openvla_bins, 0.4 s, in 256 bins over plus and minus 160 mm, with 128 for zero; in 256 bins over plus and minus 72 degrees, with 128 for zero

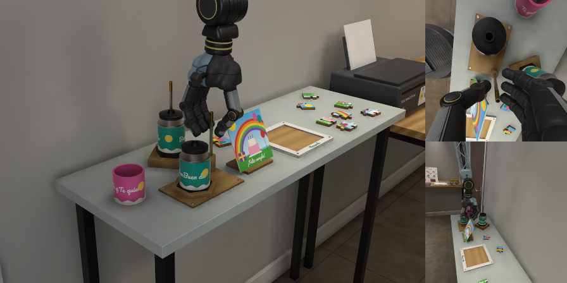R -2 -37 1156, -8 90 43, -85 -28 44, 20, tips 0 -22 176, 30 20 178, 0 21 178, -30 21 178. Camera 1398, 2 -92 -40

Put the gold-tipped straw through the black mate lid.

128 129 129 128 128 128 23 128 126 130 128 128 129 128 127 129 128 127 129
